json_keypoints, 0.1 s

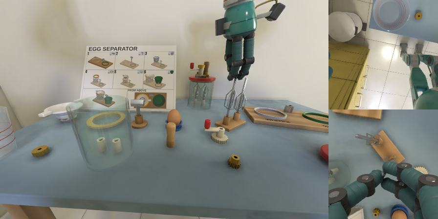R 505 -236 167, 13 -25 -96, -97 17 -17, 0, tips 0 -8 146, 12 7 147, -12 4 146. L 372 379 311, 0 0 -100, 0 -100 0, 126, tips 0 75 145, 12 -74 147, -12 -74 147. Base. Head -6 22. Camera 194 -10 198, 92 -10 -38, -11 -99 0
{"right": {"points": [490.3, -205.1, 281.9, 515.0, -237.3, 168.5, 495.6, -233.9, 165.1], "thumb": [0.0, -8.0, 145.7], "index": [11.5, 7.4, 147.5], "middle": [-11.5, 3.9, 146.0]}, "left": {"points": [372.0, 379.7, 431.2, 371.9, 306.4, 311.4, 371.8, 452.5, 311.1], "thumb": [0.0, 75.1, 145.5], "index": [11.5, -74.0, 146.6], "middle": [-11.5, -74.0, 146.6]}, "base": [0.0, 0.0, 0.000], "head": [-0.106, 0.388]}

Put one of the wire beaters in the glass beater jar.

{"right": {"points": [490.3, -204.5, 286.9, 515.3, -236.8, 173.6, 495.5, -233.3, 170.1], "thumb": [0.0, -4.7, 144.9], "index": [11.5, 2.6, 145.7], "middle": [-11.5, 3.4, 145.9]}}
